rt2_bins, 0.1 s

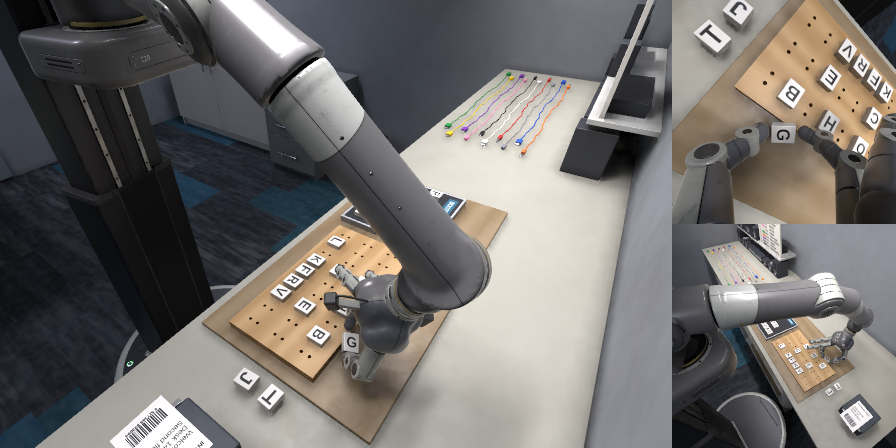R 595 -130 822, -47 8 -88, -37 88 29, 38, tips 0 -32 175, 30 123 159, 0 29 178, -30 125 157. Camera 755 -492 1373, -36 71 -60, 90 44 -2

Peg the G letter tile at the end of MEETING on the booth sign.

0 128 128 128 128 128 128 201 128 131 128 128 128 128 128 125 128 128 128 128
